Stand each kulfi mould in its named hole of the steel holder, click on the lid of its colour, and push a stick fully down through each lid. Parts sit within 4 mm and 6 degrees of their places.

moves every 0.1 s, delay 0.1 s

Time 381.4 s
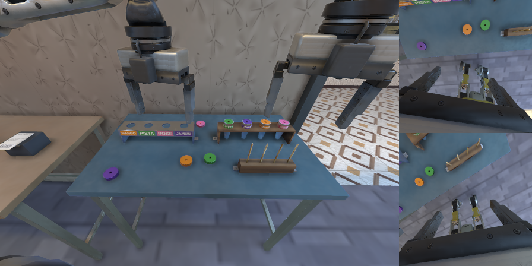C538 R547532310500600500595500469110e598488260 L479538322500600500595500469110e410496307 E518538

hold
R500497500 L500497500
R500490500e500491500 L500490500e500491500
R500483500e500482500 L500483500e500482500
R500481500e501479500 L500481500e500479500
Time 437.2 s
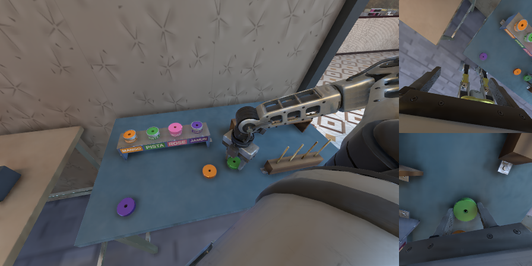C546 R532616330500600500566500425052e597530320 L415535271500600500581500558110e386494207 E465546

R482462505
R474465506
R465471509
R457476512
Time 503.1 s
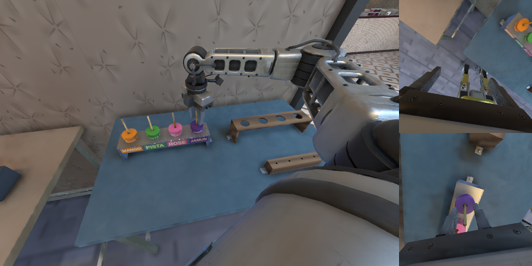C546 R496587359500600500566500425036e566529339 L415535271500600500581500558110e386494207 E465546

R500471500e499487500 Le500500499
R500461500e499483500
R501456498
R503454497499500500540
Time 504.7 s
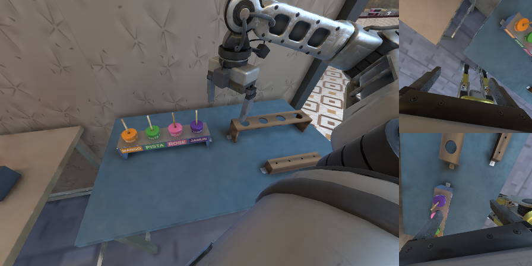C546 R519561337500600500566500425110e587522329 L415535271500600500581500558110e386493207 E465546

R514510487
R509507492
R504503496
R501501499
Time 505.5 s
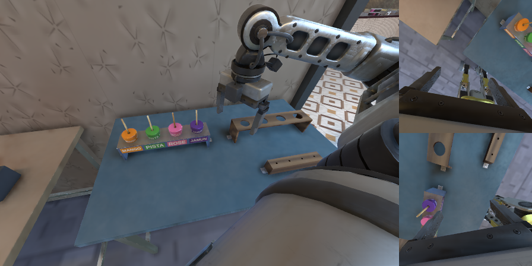C546 R524565332500600500566500425110e594524323 L415535271500600500581500558110e386493207 E465546

hold
hold
hold
hold
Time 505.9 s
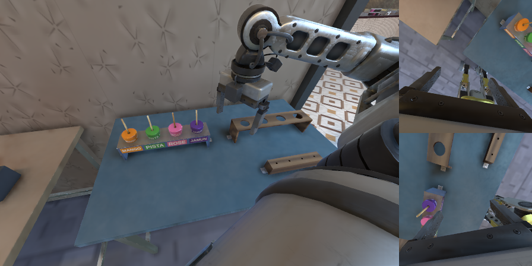C546 R524565332500600500566500425110e594524323 L415535271500600500581500558110e386493207 E465546

done
